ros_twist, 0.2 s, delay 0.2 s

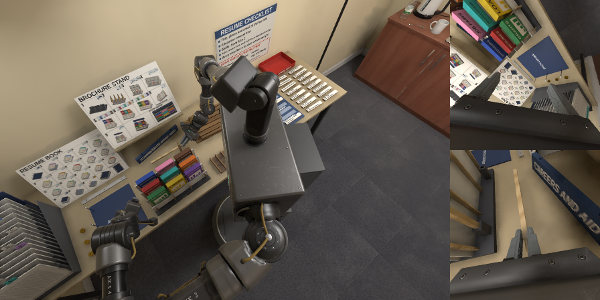R 373 -403 58, 65 35 -67, 47 -88 0, 11. L 533 73 355, 34 -45 -83, 44 85 -28, 98. Base. Camera 158 306 1184, -3 -49 -87, -99 12 -3

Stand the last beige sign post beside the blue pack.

right_twist: {linear: {x: 0.025, y: 0.040, z: 0.152}, angular: {x: -0.15, y: 0.70, z: -0.60}}
right_gripper: {position: 0.000}
left_twist: {linear: {x: 0.000, y: 0.000, z: 0.000}, angular: {x: 0.00, y: 0.00, z: 0.00}}
left_gripper: {position: 0.098}
cmd_vel: {linear: {x: 0.000, y: 0.000}, angular: {z: 0.00}}
